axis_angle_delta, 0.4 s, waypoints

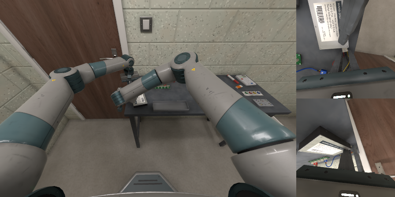R 692 108 44, 79 -13 -61, 38 87 31, 0. L 751 125 14, 2 1 -100, -31 95 0, 22. Camera 134 -1 569, 69 -1 -73, -1 -100 0

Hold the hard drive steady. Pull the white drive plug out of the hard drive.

right position: -0.5 -0.1 -1.7; rotation: -0.06 1.00 -0.04 2.8
left position: 0.6 -1.0 -0.1; rotation: -0.13 -0.10 -0.99 4.8; gripper: 0.0
